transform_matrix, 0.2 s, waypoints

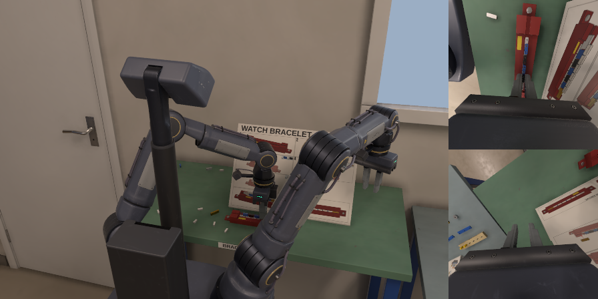R 383 -473 180, 0 0 -100, 41 91 0, 23. L 348 -149 42, 0 0 -100, 100 0 0, 5. Base. Camera -766 -379 887, 84 27 -47, 29 -96 -3
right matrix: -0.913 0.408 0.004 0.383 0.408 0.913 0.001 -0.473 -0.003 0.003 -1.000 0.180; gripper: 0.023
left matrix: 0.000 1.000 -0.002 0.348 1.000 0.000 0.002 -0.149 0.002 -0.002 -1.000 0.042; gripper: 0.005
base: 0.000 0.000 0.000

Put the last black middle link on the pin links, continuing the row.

right matrix: -0.913 0.408 0.004 0.383 0.408 0.913 0.001 -0.473 -0.003 0.002 -1.000 0.180
left matrix: 0.000 1.000 -0.003 0.349 1.000 0.000 0.003 -0.149 0.003 -0.003 -1.000 0.040; gripper: 0.023
